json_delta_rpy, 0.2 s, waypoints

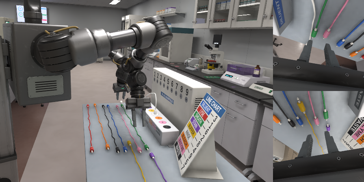R 432 -203 118, -15 -40 -90, 94 -35 0, 32. L 633 314 79, 17 40 -90, -97 23 -8, 32. Base. Camera -117 -952 519, 55 79 -25, 83 -56 5

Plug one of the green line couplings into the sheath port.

{"right": {"position": {"x": -3.6, "y": -0.3, "z": -4.2}, "rotation": {"roll": -0.5, "pitch": 0.2, "yaw": 1.0}}, "left": {"position": {"x": 7.5, "y": -4.2, "z": -5.8}, "rotation": {"roll": 1.3, "pitch": 2.0, "yaw": -3.7}}}
